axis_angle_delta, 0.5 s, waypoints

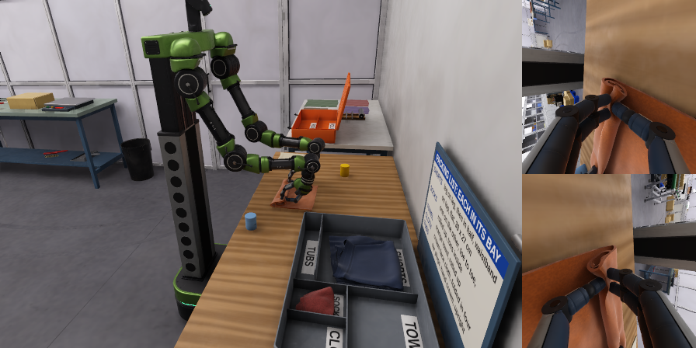R 436 -96 41, -78 9 -62, -62 6 79, 1, tips 0 -13 144, 12 5 147, -12 5 148. L 442 93 41, -78 -9 -62, 62 5 -78, 0, tips 0 13 144, 12 -5 147, -12 -3 147. Base. Camera 684 -1526 849, -22 88 -42, 97 22 -5

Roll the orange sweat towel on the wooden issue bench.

right position: 0.1 0.0 0.0; rotation: -0.08 1.00 -0.03 0.1; gripper: 0.0; thumb: 0.0 2.3 -1.2; index: 0.0 -2.0 -1.1; middle: 0.0 -2.2 -1.3
left position: 0.2 0.0 -0.2; thumb: 0.0 -2.4 -1.2; index: 0.0 2.0 -1.1; middle: 0.0 2.2 -1.2
base: 0.0 0.0 0.0
